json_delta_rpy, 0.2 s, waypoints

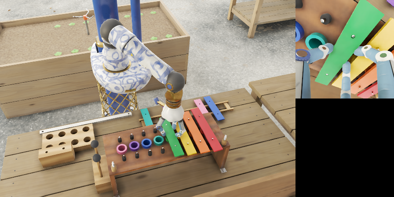R 616 135 194, 6 -3 -100, 1 100 -3, 41, tips 0 -33 147, 21 16 145, -20 16 145. Base. Camera 1298 -126 1040, -72 17 -67, 26 97 -3

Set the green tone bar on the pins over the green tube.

{"arm": {"position": {"x": -0.6, "y": 0.6, "z": -3.3}, "grip": 0.18, "thumb": {"thumb_x": 0.0, "thumb_y": 11.9, "thumb_z": -3.7}, "index": {"index_x": -3.6, "index_y": -6.5, "index_z": -1.9}, "middle": {"middle_x": 4.4, "middle_y": -7.6, "middle_z": -2.3}}, "base": {"forward": 0.2, "left": 0.0, "turn_left": 0.0}}
